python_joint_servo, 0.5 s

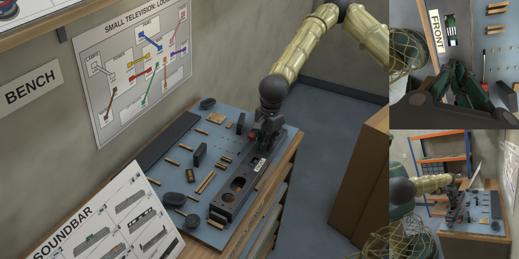R joints 120 56 58 129 99 75 23, 569 -222 87, 0 0 -100, 70 -72 0, 8. Torso joints 570. Base. Camera 631 727 897, 15 -77 -62, -98 -18 -1
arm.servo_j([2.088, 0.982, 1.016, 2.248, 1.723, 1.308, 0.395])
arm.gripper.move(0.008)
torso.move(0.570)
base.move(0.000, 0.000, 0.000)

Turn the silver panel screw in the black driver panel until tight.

arm.servo_j([2.123, 0.950, 0.976, 2.256, 1.739, 1.273, 1.445])
arm.gripper.move(0.000)
